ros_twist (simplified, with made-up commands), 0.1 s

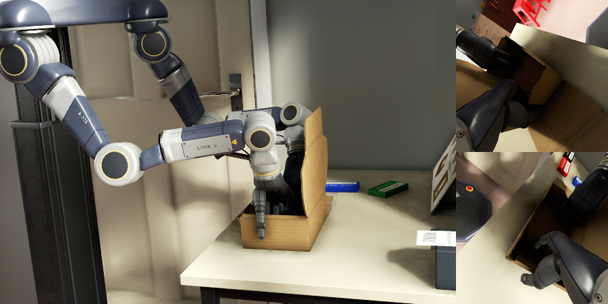R 508 5 34, 7 -33 -94, -18 93 -34, 44, tips 14 16 126, 21 71 126, 4 78 127, -10 40 67, -21 39 60. L 503 218 22, 25 15 -95, -5 99 14, 0, tips 17 -40 124, 21 -54 127, 3 -50 122, -10 -41 65, -22 -39 60. Base. Camera 1125 -1115 498, -52 83 -21, 85 51 -7

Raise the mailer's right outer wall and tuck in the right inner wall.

right_twist: {linear: {x: 0.000, y: -0.002, z: -0.004}, angular: {x: 0.00, y: 0.00, z: 0.00}}
right_gripper: {position: 0.040}
right_thumb: {thumb_x: 0.008, thumb_y: 0.038, thumb_z: -0.012}
right_index: {index_x: -0.010, index_y: 0.007, index_z: -0.010}
right_middle: {middle_x: -0.006, middle_y: -0.055, middle_z: -0.008}
right_ring: {ring_x: 0.000, ring_y: 0.000, ring_z: 0.000}
right_little: {little_x: 0.000, little_y: 0.000, little_z: 0.000}
left_twist: {linear: {x: 0.000, y: 0.000, z: 0.000}, angular: {x: 0.00, y: 0.00, z: 0.00}}
left_gripper: {position: 0.000}
left_thumb: {thumb_x: 0.000, thumb_y: 0.000, thumb_z: 0.000}
left_index: {index_x: 0.000, index_y: 0.000, index_z: 0.000}
left_middle: {middle_x: 0.000, middle_y: 0.000, middle_z: 0.000}
left_ring: {ring_x: 0.000, ring_y: 0.000, ring_z: 0.000}
left_little: {little_x: 0.000, little_y: 0.000, little_z: 0.000}
cmd_vel: {linear: {x: 0.000, y: 0.000}, angular: {z: 0.00}}
